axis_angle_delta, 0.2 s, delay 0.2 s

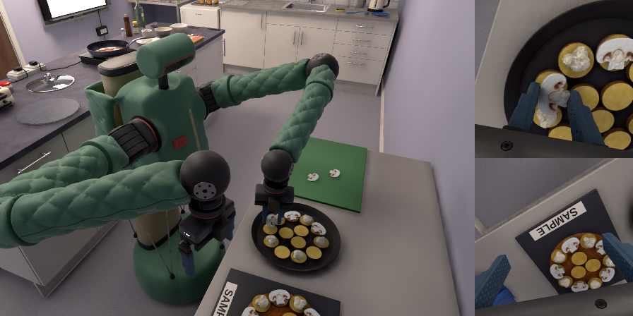R 643 -493 223, 0 0 -100, 8 100 0, 110. L 643 -185 52, 0 1 -100, 90 43 0, 34. Camera 920 -825 775, -44 69 -58, 84 54 1

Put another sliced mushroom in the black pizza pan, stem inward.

right position: 0.0 0.1 0.1
left position: -0.1 -0.8 -0.1; rotation: -0.15 0.10 -0.98 1.5; gripper: 3.3
